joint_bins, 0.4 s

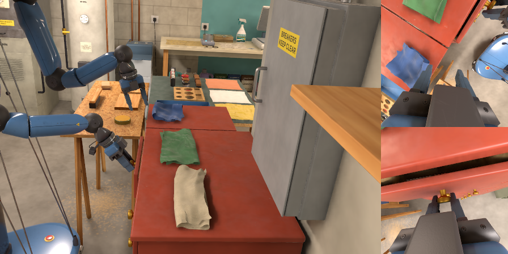R joints -25 -3 88 -19 -52 33, 518 -75 838, 62 0 -79, 0 -100 0, 30. L joints -10 11 110 -2 -106 -62, 529 149 1009, 27 -1 -96, -91 -33 -25, 59. Torso joints 776. Base. Camera 643 -1262 1530, 8 91 -40, 100 -6 6

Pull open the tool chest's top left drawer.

126 125 131 127 127 130 0 128 127 129 128 128 128 160 128 128 128 128
